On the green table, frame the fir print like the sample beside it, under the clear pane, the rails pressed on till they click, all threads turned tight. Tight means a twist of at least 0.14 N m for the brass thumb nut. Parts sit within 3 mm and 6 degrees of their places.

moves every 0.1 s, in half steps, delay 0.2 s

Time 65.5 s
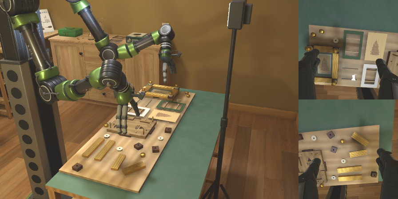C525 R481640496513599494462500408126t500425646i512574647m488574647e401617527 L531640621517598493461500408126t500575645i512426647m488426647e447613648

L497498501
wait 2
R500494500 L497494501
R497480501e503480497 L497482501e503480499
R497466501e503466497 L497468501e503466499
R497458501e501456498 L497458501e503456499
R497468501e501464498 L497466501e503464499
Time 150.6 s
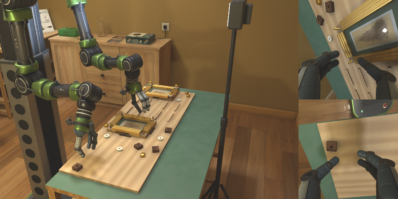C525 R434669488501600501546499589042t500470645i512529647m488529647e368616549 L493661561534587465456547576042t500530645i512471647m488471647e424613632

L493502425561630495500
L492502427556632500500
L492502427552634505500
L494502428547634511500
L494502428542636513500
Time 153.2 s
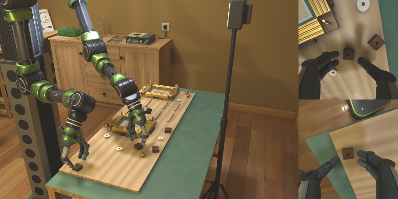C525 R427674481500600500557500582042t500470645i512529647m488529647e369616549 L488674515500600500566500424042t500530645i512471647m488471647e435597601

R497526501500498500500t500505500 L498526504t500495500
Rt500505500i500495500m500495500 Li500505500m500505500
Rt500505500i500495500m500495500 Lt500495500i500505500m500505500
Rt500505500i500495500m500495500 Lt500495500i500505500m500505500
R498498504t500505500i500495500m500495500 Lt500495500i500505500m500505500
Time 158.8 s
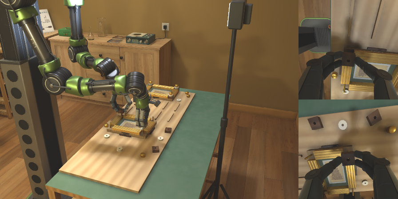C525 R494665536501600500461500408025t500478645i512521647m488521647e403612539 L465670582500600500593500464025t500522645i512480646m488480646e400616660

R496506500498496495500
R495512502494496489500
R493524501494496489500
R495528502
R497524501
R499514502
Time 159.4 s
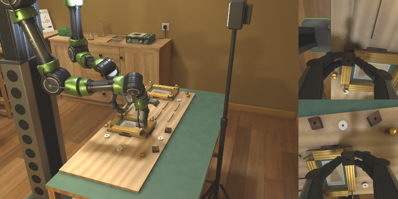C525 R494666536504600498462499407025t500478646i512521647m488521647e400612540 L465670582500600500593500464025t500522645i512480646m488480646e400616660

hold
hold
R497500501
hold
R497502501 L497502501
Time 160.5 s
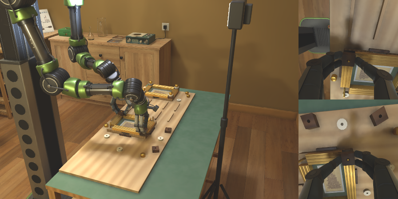C525 R494673536506600497462499407027t500478646i512521647m488521647e400613540 L465673582500600500593500464027t500523645i512479646m488479646e400616660

Rt500496500i500504500m500504500 Lt500504500i500496500m500496500
Rt500495500i500504500m500504500
Lt500503500
hold
Rt500498500 Lt500502500
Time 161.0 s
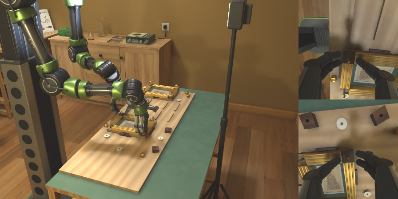C525 R494673536506600497462499407036t500473646i512526647m488526647e400613540 L465674583500600500593500464035t500527645i512475647m488475647e400616660

R500496500t500496500i500502500m500502500 L497496501t500504500i500497500m500497500
R502484494 L501476498t500505501
R505470487500502500500t500498500 L512458492t500503501i500497500
R510466476500514500500t500501500 L547450472500498500500t500500501
R515470465501532503500 L584456451500496500500
R521480455503554503500 L616472432500494500500
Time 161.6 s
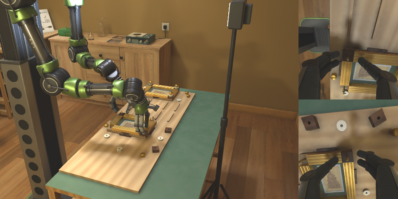C525 R494671535506600497462499407043t500469646i512528647m488529647e400613540 L466670582500600500593500464043t500532645i512472647m488472647e400616660

R527490446503572503500 L634486420500492500500
R532498435503586503500 L644496416500492500500
R534504430503594503500 L645502414500492500500
R534506430504596502500 L646504416498492499500
R530510434504594500500 L644506416499492497500
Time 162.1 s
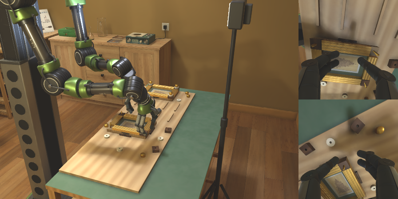C525 R499668525502600497429499430042t500470646i512529647m488529647e402612538 L489666568499600500595501468042t500531646i512471647m488471647e414616642

R527512442504586500500 L641512418499492497500
R524514447504574500500 L632520424499492497500
R521518455503552499500 L606530439
R518522462501532498500 L576536458498496499500
R510516476500516500500 L541528476
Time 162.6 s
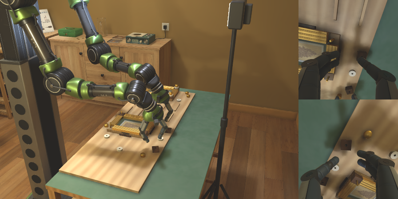C525 R505671513499600500402500481042t500470646i512529647m488529647e405611536 L517669552499600500596501473042t500531646i512471647m488471647e437605620

R505508487 L517516490
hold
hold
hold
hold
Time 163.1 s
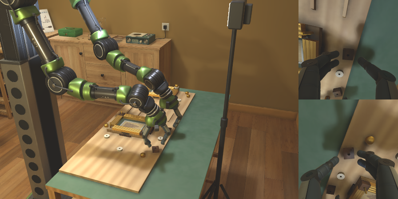C525 R507673509500600501400500491042t500470646i512529647m488529647e408610534 L524674547499600500597500474042t500531646i512471647m488471647e447597611

hold
hold
R497512501498502499500 L498512504
R496524500 L498524506501500498500
R495536502 L498534506
R496536500499502497500t500505500i500495500m500495500 L497536503t500495500i500504500m500504500
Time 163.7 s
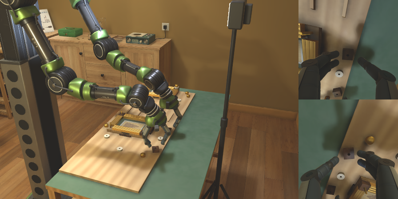C525 R507674509500600500400500491042t500470646i512529647m488529647e408609534 L524674547500600500597500474042t500531646i512471647m488471647e447597611

R497526501i500494500m500494500 L497526501t500494500i500505500m500505500
Rt500505500m500494500 Lt500494500i500505500m500505500
Rt500505500i500494500m500494500 Lt500494500i500505500m500505500
R497500503500500500500t500505500i500494500m500494500 Lt500494500i500505500m500505500
Rt500505500i500494500m500494500 Lt500494500i500505500m500505500
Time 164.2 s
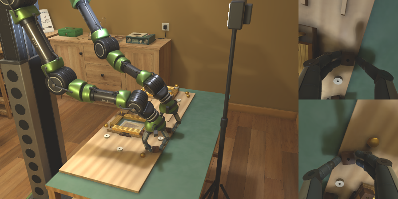C525 R507680508500600500400500492032t500474646i512524647m488524647e408610534 L524680548500600500597500474033t500525646i512475647m488476647e448595610

Rt500503499i500498499m500498499 Lt500498499i500501499m500501499
R499498502t500507497i500496498m500495498 Lt500494498i500504499m500504499
Rt500511496i500493497m500492497 Lt500490496i500507498m500507498
Rt500512496i500491497 Lt500488495i500509497m500509497
R499494502m500491497 L498494504t500489496
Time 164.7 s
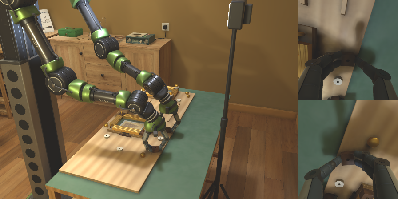C525 R507680509500600500400500492026t500477645i512521647m488520647e408610534 L524680548500600500597500474026t500521646i512478647m488478647e448595609

R493474506 L497476503i500510497m500510497
R483452515500496500500 L495452507500496500500
R456434538500480500500 L485430515500484500500
R423426563500458500500 L474420526500466500500
R393434587500438500500 L464428535500436500500
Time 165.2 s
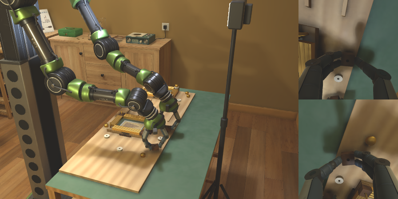C525 R506678509500600500400500492025t500478645i512521647m488520647e407610535 L524678548501600500597500474025t500520645i512478646m488478647e447596610

R376444602500424500500 L458442539500408500500
R366456611499418502500 L454458541500388500500
R366462612499416502500 L455468544500380500500
R363466614499416502500 L455476546500376500500
R365468614502416501500 L455480546502376501500
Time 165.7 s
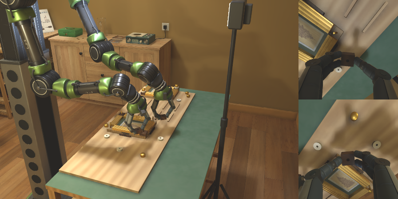C525 R485665526501600499413500451025t500478645i512520647m488520647e389615541 L517665554500600499597500524025t500520645i512478646m488478647e441601614

R366476612502414501500 L458484543502378501500
R372486607501414503500 L462490538502386501500
R397508584501436503500 L468504534502418501500
R428526558 L472516531502452501500
R460530533502484501500 L479518524
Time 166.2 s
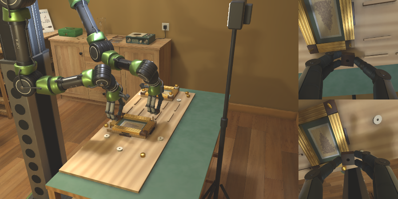C525 R460660547501600499452499412025t500478645i512520647m488520647e368616546 L509661562501600499551501586025t500520645i512478646m488478647e441600612

R480520517502494501500 L487512514502492501500
R492508508
hold
hold
hold
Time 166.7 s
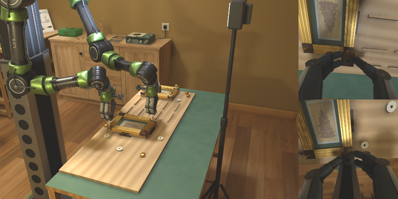C525 R453664553500600500462500407025t500478645i512520647m488520647e361615547 L506664566500600500538500593025t500520645i512478646m488478647e441601613

R499508502502502501500 L497508503
R499518502 L497518503
R499530502 L497530503
R500534500500502500500 L497534501
R498528499 L499526502
L499516502
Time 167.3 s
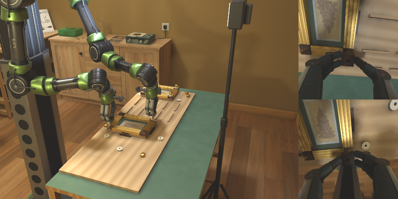C525 R453667553500600501461501408025t500478645i512520647m488520647e361615547 L506667566500600500538500593025t500520645i512478646m488478647e441601613

R497506501
hold
hold
hold
R497512501 L499512502
R497524501t500508498i500493498m500493498 L499524502t500493498i500508498m500508498
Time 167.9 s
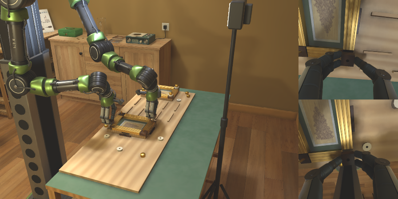C525 R453670553500600500461500408025t500478645i512520647m488520647e361615547 L506670566500600500538500593025t500520645i512478646m488478647e441600612

R497526501t500503499i500498499m500498499 L499524502t500498499i500503499m500503499
Rt500499500i500501500m500501500 L499516502t500501500i500499500m500499500
Rt500498500i500502500m500502500 Lt500502500i500498500m500498500
Rt500497500i500503500m500503500 Lt500503500i500496500m500496500
Rt500496500i500504500m500504500 Lt500503500i500496500m500495500
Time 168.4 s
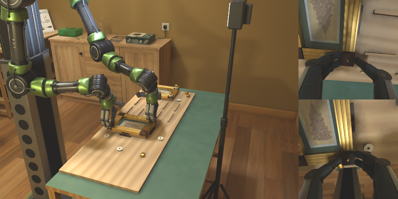C525 R453673553500600500461500408028t500477645i512522647m488522647e361615547 L506673566500600500538500593028t500522645i512477647m488477647e442600612

Rt500496500i500504500m500505500 Lt500503500i500496500
Rt500498500 Li500496500m500496500
Rt500499500
hold
R499496502t500498500i500503500m500502500 L497496501t500503500i500496500m500496500
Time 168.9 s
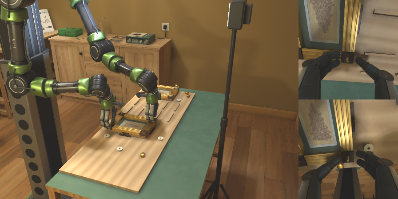C525 R453674553500600500461500408038t500472645i512526647m488527647e361615547 L506674566500600500538500593037t500526645i512472646m488472646e442600612

R499482502 L497482501i500496500
R498466499t500498500i500502500 L498466504t500503500i500498500m500498500
R492448488 L505448515i500501500m500501500
R487440475 L509440530
R483452464 L513450540
R483470463 L513470542
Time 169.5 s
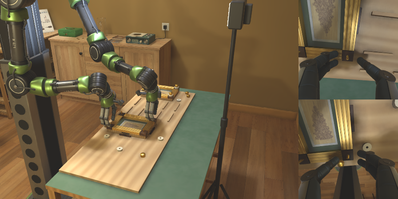C525 R453670552500600500461500408042t500470645i512529647m488529647e360615547 L506670566500600500538500593043t500529645i512469646m488469646e441600612

R488486471 L510486533
R494494484
R496498494
hold
hold
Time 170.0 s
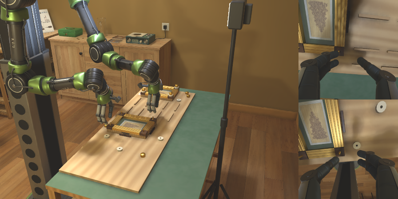C525 R451664546500600501461501408042t500470645i512529647m488529647e360615549 L509664572500600500538500593042t500530645i512470646m488471646e440603617

hold
Lt500501500
Lt500507502i500494502m500494502
Lt500521504i500480504m500479504
Lt500532502i500470502m500469502
Lt500536498i500463498m500463498
Lt500527496
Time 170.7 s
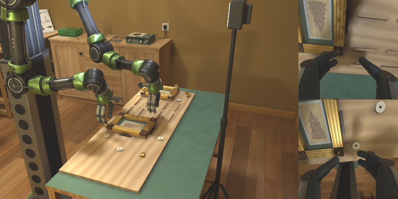C525 R451664546500600500461500408042t500470645i512529647m488529647e360615549 L509664573500600500538500593057t500537648i512464649m488463649e440603617

Lt500515497m500485497
hold
Li500498499
hold
Rt500493502i500507501m500506501
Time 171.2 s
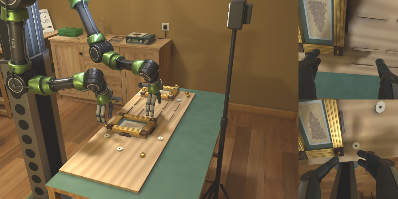C525 R451664546500600500461500408042t500470645i512529647m488529647e360615549 L509664573500600500538500593126t500575645i512427647m488426647e440603617

Rt500479504i500521503m500521503
Rt500468503i500531502m500533502
Rt500464498i500537498m500534499
Rt500474496m500526496
Ri500515497
Rm500507498
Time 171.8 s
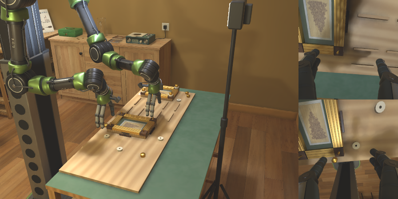C525 R451664546500600500461500408113t500434648i512565649m488564649e360615549 L509664573500600500538500593126t500576645i512426646m488426647e440603617

hold
Rt500504500i500496500m500496500 L498498504498498499500t500495500i500505500m500504500
R502500494500502500500t500512500i500488500m500488500 L503490512491494490500t500488500i500513500m500512500
R506502485m500488500 L510480524483484480500t500488500i500512500
R511502479500504500500t500511499i500490499m500489499 L516478535474462474500t500489500i500511500m500510500
R512504477500506500500t500511500i500489500m500489500 L521480544470436472500t500489500i500512500m500510500
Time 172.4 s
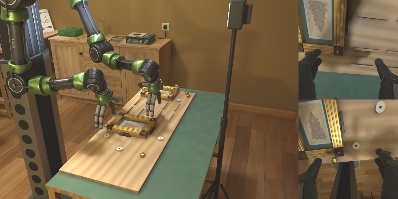C525 R451664546500600500461500408121t500430646i512568647m488568647e360615549 L509663573501600499537500593121t500570646i512432647m488432647e440603617

R512504477t500511500i500489500m500489500 L526486552464414476500t500489500i500512500m500510500
R513504475498506499500t500512500i500488500m500488500 L532492559461402479500t500489500i500512500m500510500
R514504471498506499500t500511498i500489498m500488497 L535496565457396484500t500489499i500512496m500510500
R514504467498508499500t500511493i500488493m500488492 L536498569456394486500t500489494i500512491m500511496
R516506463500508500500t500512487i500487488m500487486 L537498572455392489500t500489490i500513485m500511493
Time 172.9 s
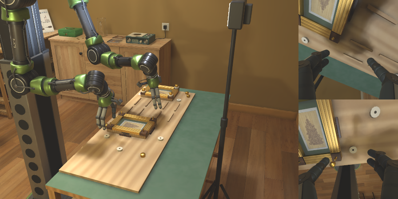C525 R453665541500600501458501409085t500448646i512551647m488550647e363616549 L514660580521596485499516599086t500552646i512451647m488448647e435608627

R519506460500508500500t500513486i500487486m500488487 L539500573453394493500t500487485i500511488m500512486
R521508457500510500500t500512490i500489490m500489491 L541500572454396500500t500488489i500510493m500511487
R523508456500510500500t500511495i500490495m500490496 L541500572456396507500t500489493i500510497m500510491
R521508455499510502500t500500499i500501499m500501499 L542500570457398514500t500490498i500506499m500510496
R523506456498510499500t500504498i500497499m500498499 L542498570460398522500t500494500i500505500m500508499
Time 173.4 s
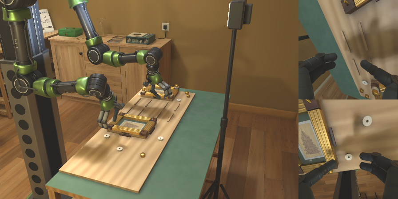C525 R457666534500600501453501412045t500468631i512530632m488530631e367616548 L522660593542588479439545566047t500533632i512470632m488467634e434611635

R521510457498510499500t500501500i500499500m500499500 L542498570462398527500t500496500
R520512458498510499500t500505498i500496499m500496499 L544496571465396531500t500498499i500502499m500501499
R518514458500512500500t500506498i500495499m500495499 L544496571470394535500t500499500i500501500m500501500
R520514458500512500500t500502501i500497501m500498501 L544496571475394539500m500501500
R520516458500512500500t500500501i500499500m500499500 L545496569478392543500
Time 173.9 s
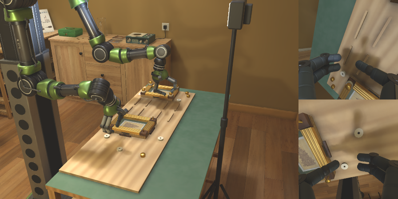C525 R461668525500600500447500415035t500474629i512526630m488525630e373616546 L531660607542589485410543499029t500523630i512478631m488477631e440609641

R519516460500510500500t500503500i500497500m500497500 L545498569479392543500
R517516464498508499500t500501500i500499500m500499500 L544502566484390543500
R513516469498508499500t500503499i500497499m500497500 L542508565487390540500
R510518476t500499501i500500501m500501501 L538518559493394538500
R507518483 L533532555494402534500
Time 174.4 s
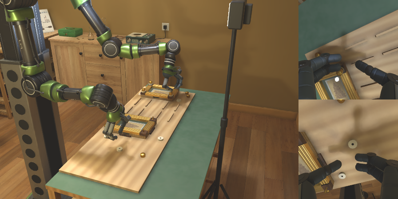C525 R465671517500600501441500419026t500478628i512522630m488521630e378616543 L540660620524597495428514432028t500523630i512478631m488478631e453604645

R504518486 L528552547497422527500
R503518488500500500500i500501500 L523570538500440522500
R505520489 L517576527
R504518491 L508572517
R503514493 L503550508500494500500
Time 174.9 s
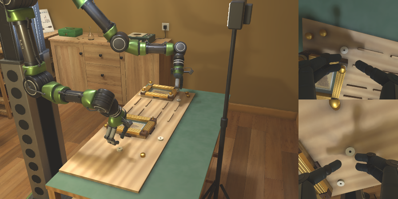C525 R467675514500600500439500421028t500477629i512522631m488522631e381616542 L546668631502600499479500402028t500523630i512478631m488478631e463597650

L498528504
hold
hold
hold
hold
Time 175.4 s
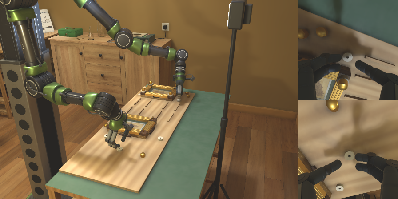C525 R468677512500600500439500421028t500477629i512522631m488522631e382616541 L547678633500600500486500401028t500523630i512478631m488478631e468593651

R498512499 L498510499500498500500
R496524498 L498522499
R496534498 L498532499
R496536498t500504500i500496500m500496500 L498534499t500495500i500504500m500504500
R497526501t500505500i500495500m500495500 L496526500i500505500m500505500
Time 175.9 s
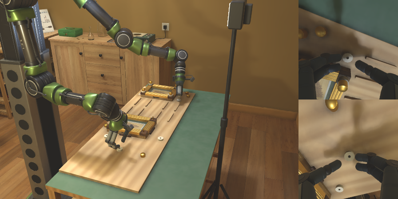C525 R468679512500600500439500420028t500477629i512522631m488522631e382616541 L547679633500600500487500401028t500523630i512478631m488478631e468593651

Rt500505500i500495500m500495500 Lt500494500i500505500m500505500
Rt500505500i500495500m500495500 L496504500t500494500i500505500m500505500
Rt500505500i500495500m500495500 Lt500494500i500505500m500502500
Rt500500501i500495500m500499500 Lt500500499i500505500m500500499
Rt500501500i500499500m500499499 Lt500498498i500501499m500502499
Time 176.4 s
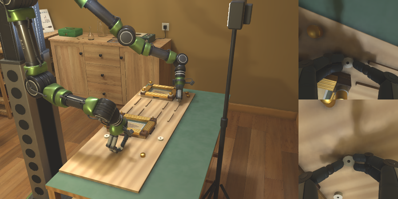C525 R468684512500600500439500421017t500483629i512517631m488517631e382616541 L547684633500600500487500401017t500517630i512483631m488482631e472589651

R498502499t500502499i500499499m500497498 L497500501502500501500t500496498i500503498m500503499
Rt500504498i500498498m500496498 Lt500495498m500504499
Rt500505497i500497497m500495497
R498498499i500497498 L496496500
R499478502i500496498m500494497 L494474500t500496499i500502499m500505498
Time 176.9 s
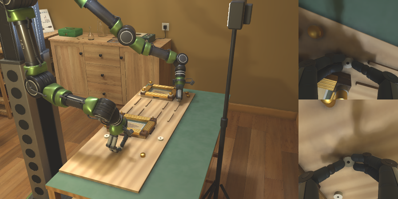C525 R467683512500600500439500421014t500485629i512514631m488517631e382616541 L548684633500600500487500401014t500515629i512485631m488482631e472589651

R506454507500498500500 L491446496t500496498
R526426526500494500500 L481406488t500495497i500503498m500506497
R549410549500486500500 L464380478
R577414574500478500500 L432380460500510500500
R596426591500470500500 L402396443500518500500
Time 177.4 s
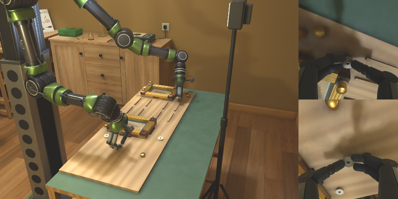C525 R469679513500600500440500420014t500485629i512514630m488517631e382616541 L547678632500600500487500401012t500514629i512487630m488482631e467594650

R608446600501466498500 L377430426500526500500
R606462599503464499500 L362460416500528500500
R585488582503472499500 L354482410499528502500
R558510559 L350492408499528502500
R529518534 L350496408499528502500
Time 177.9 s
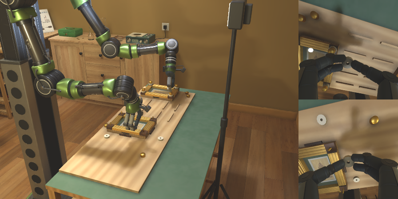C525 R484666527500600499453499412014t500485629i512514630m488517631e396614539 L533660623501600500479501402012t500514629i512487630m488482631e447607647

R513512516 L350498408499528502500
L350498408499526502500
L352500409499526502500
R498500499 L354500410499528502500
L355504411499528502500
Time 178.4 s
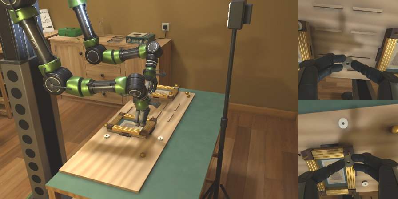C525 R494667537500600500462500407014t500485629i512514630m488517631e403612539 L502659604501600500459501409012t500514629i512487630m488482631e426614645

L358512414499528502500
L367524420499526502500
L398540439
L432550460
L465542481497504501500
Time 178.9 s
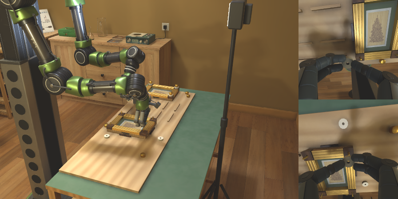C525 R494667537500600501462501407014t500485629i512514630m488517631e403612539 L474660587500600501443501418012t500514629i512487630m488482631e412616647

Lt500497499i500501500m500505498
hold
hold
Lt500496498
hold
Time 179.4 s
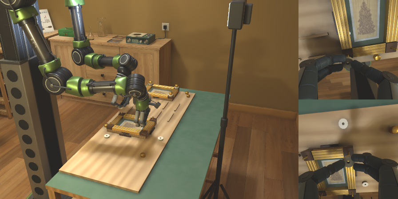C525 R494667537500600501462501407014t500485629i512514630m488517631e403612539 L466667581500600500440500420012t500514629i512487630m488482631e409616649

R497500501 L497500501
R500510500498502499500 L500510500
R503522499 L503522499501500498500
R503532497 L503532499
R503534499 L503536499m500506497
R501526498i500497499 L500528500t500495497
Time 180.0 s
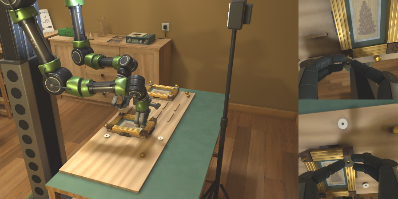C525 R494669536500600500462500408014t500485629i512514630m488517631e403612539 L466669581500600500440500420012t500514629i512487630m488482631e409616649

hold
hold
R497500501
hold
Li500502499
R497500501 L497500501
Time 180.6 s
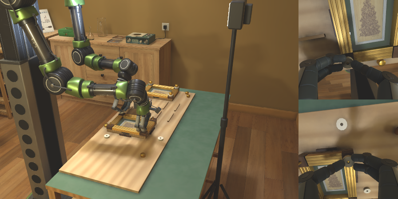C525 R495673536500600500461500408014t500485629i512514631m488517631e404611539 L466673581500600500440501420012t500514629i512487630m488482631e409616649

R497508501 L497508501
R497516501t500504498i500498499m500495498 L497516501t500496498m500505498
R497516501t500501499i500499499m500498499 L499516502t500499499i500501500m500502499
Rt500499500i500501500m500501500 Lt500501500i500499500m500499500
Rt500498500i500503500m500502500 Lt500502500i500497500m500498500
Rt500496500i500504500m500504500 Lt500504500i500496500m500496500
